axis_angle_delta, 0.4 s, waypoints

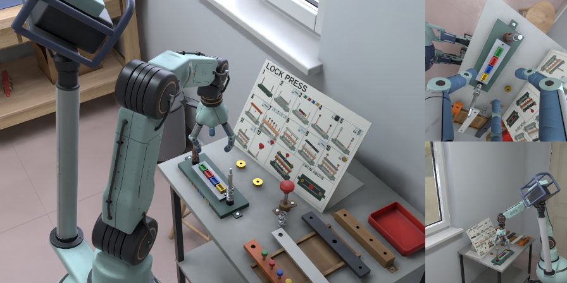R 344 172 962, 1 -1 -100, 100 -9 1, 77, tips 0 -46 147, 40 23 147, -40 23 147. Base. Camera -353 -783 1990, 45 61 -65, 81 -59 0

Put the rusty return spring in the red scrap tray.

position: -0.4 8.6 1.3; rotation: 0.97 0.26 0.04 0.5; gripper: 7.6; thumb: 0.0 0.1 0.0; index: 0.0 0.0 0.0; middle: 0.0 0.0 0.0
